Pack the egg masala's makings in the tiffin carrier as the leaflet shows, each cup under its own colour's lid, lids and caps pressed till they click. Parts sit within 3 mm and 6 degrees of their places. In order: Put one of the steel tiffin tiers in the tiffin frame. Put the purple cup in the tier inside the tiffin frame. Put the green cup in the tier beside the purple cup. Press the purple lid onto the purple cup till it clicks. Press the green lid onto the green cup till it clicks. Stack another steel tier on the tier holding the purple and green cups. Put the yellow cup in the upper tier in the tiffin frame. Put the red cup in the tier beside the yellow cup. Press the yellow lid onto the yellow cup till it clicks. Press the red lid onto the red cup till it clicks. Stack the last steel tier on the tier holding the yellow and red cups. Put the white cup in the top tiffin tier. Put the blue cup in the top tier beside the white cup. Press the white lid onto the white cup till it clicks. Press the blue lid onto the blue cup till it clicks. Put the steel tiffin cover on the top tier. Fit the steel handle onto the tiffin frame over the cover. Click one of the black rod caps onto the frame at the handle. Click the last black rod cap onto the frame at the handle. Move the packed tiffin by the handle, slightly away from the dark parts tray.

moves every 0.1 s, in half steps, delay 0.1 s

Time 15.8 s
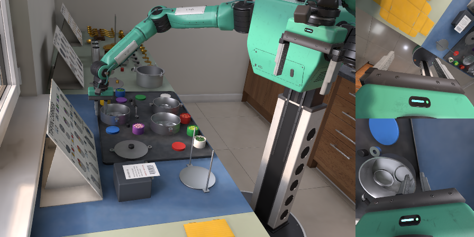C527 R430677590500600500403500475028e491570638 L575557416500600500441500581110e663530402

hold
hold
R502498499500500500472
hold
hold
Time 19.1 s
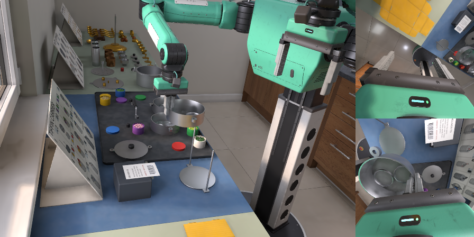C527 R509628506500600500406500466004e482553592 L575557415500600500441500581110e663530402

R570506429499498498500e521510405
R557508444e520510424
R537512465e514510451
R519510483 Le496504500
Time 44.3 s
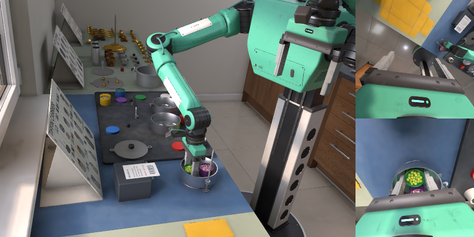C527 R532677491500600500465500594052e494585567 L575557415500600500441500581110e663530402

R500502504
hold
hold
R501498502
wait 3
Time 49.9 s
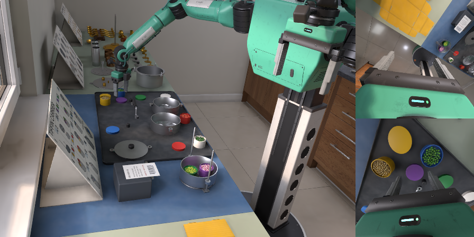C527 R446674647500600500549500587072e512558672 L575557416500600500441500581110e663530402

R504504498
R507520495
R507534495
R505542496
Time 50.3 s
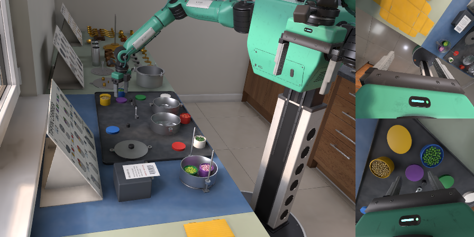C527 R446676647500600500550500587072e511559671 L575557416500600500441500581110e663530402

R504536498
R504520498
hold
hold
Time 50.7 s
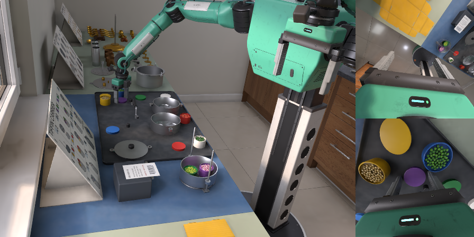C527 R447684647500600500549500587072e508562668 L574557416500600500441500581110e663530402

hold
hold
hold
R503496497
hold
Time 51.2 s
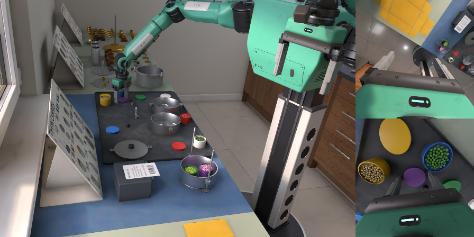C527 R447684647500600500549500587072e508562668 L575557416500600500441500581110e663530402

hold
hold
R502498499500500500460
R502498499500500500460
R502498499500500500460
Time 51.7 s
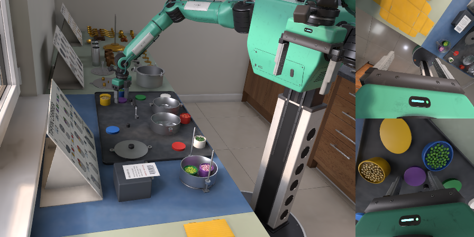C527 R447684646500600500549500587065e508562668 L575557416500600500441500581110e663530402

R503496501500500500490
R503490501500500500490
R502474499500500500490
R504452498
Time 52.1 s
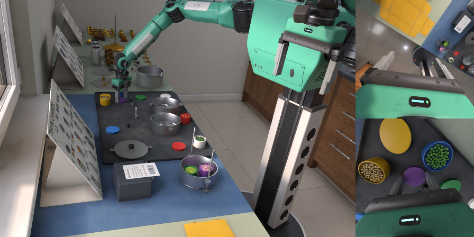C527 R447683646500600500549500587059e508562668 L575557416500600500441500581110e663530402

R507424495
R515408483500496500500
R530408459500490500500
R544422436500486500500
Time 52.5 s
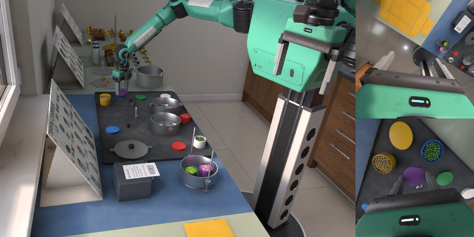C527 R448669645500600500549500587058e514556675 L575557416500600500441500581110e663530402

R555440418500484500500
R560454412500484500500
R565464407501484497500
R566470405501484497500
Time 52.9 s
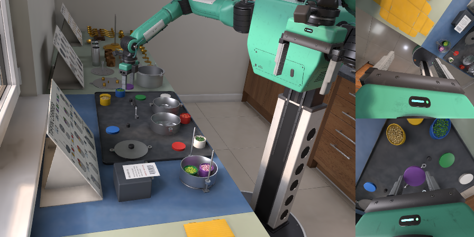C527 R458656629499600500539500592058e520553680 L575557416500600500441500581110e663530402

R564476406499482498500
R566480405500482500500
R565480403500484500500
R565480403499484498500
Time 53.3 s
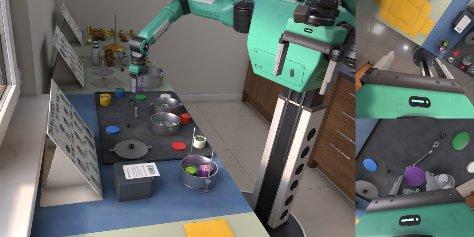C527 R472651609500600501527499596058e518554678 L575557416500600500441500581110e663530402

R567478402497484499500e458506461
R567478402498484501500e452504453
R565478403500484500500
R565480403499482498500
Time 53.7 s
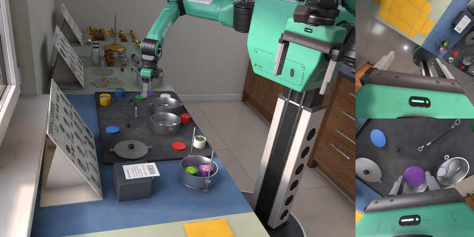C527 R486646588500600500515500599058e510555670 L575557416500600500441500581110e663530402

R565480403499482498500
R568480404500484500500
R568480404500484500500e441508407
R566480405499484498500e445508401
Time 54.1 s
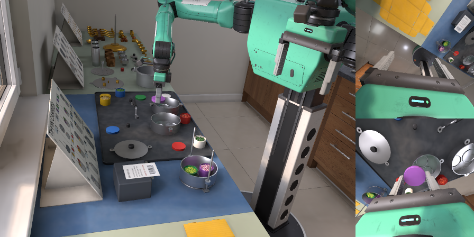C527 R499642568500600501503499600058e498558655 L575557416500600500441500581110e663530402

R565480403499484498500e449508394
R567482402497484499500e455508382
R566482405498484501500
R569484406500482500500
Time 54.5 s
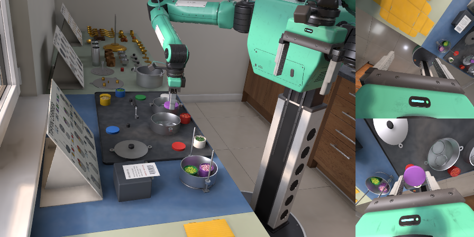C527 R513638547500600500491500600058e487559633 L575557415500600500441500581110e663530402

R570488403499482498500
R569490401499484498500e487512367
R566494405500484500500e495508370
R568496404498484501500e506512370
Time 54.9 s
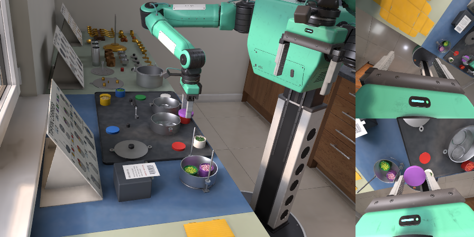C527 R527636527500600501478499598058e482562606 L575557415500600500441500581110e663530402

R567500407497484499500e515512376
R564510410497486499500
R560532416
R550560433500496500500
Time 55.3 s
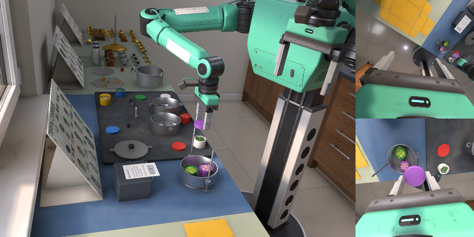C527 R540637506500600501467499594058e485565578 L575557415500600500441500581110e663530402

R529588462
R511604485497500499500
R502604499
R498588505e516546497
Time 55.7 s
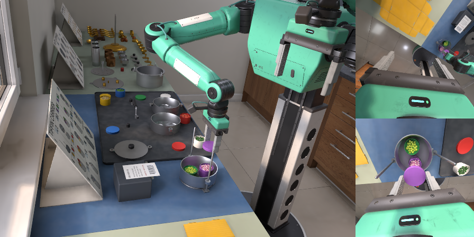C527 R548654496500600501465499594058e492576566 L575557415500600500441500581110e663530402

R498562505
R499536503
R502516504
hold
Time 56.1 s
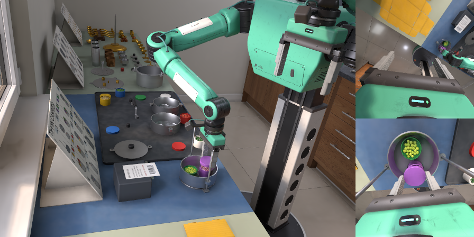C527 R547668496500600500465500594058e494584565 L575557415500600500441500581110e663530402

hold
hold
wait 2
R500498504
R498498505
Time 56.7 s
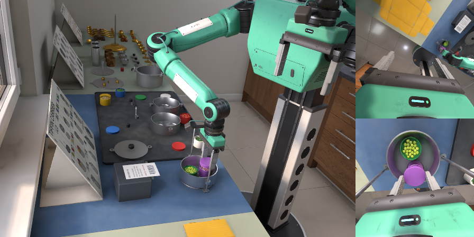C527 R547669496500600500465500594058e494584566 L575557415500600500441500581110e663530402

hold
hold
hold
R501512502
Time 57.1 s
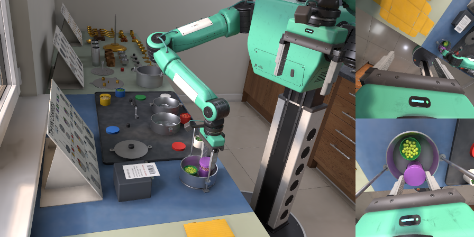C527 R547669496500600500465500594058e494584566 L575557415500600500441500581110e663530402

R501526502
R502528504
R502524504
R501520502
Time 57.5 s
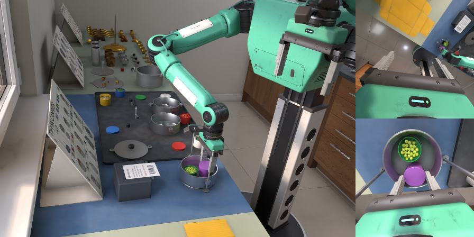C527 R547674496500600500465500594058e495586566 L575557415500600500441500581110e663530402

R501518502
R501516502
R499516503500500500500
R499508503
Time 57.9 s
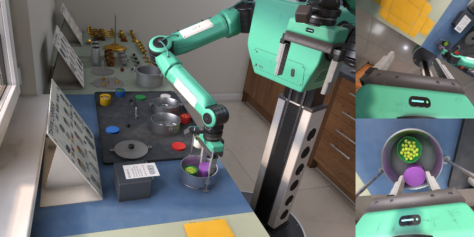C527 R547675496500600500465500594058e496588566 L575557416500600500441500581110e663530402

R499502503
R499500503
hold
R502500504
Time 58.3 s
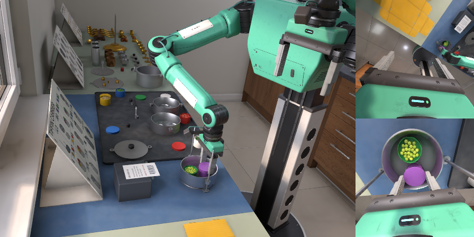C527 R547675496500600500465500594058e495588566 L575557415500600500441500581110e663530402

hold
R502500504500500500514
hold
hold
